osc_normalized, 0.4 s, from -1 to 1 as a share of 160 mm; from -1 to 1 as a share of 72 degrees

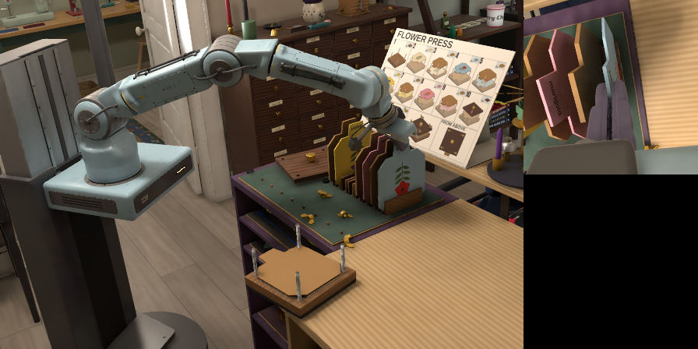R 809 171 182, 29 39 -87, 81 -58 1, 2. Base. Camera 1143 -1207 788, -42 80 -42, 90 42 -10

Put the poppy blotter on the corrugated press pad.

[0.028, -0.086, 0.236, -0.009, -0.011, 0.000, 1.00, 0.000, 0.000, 0.000]
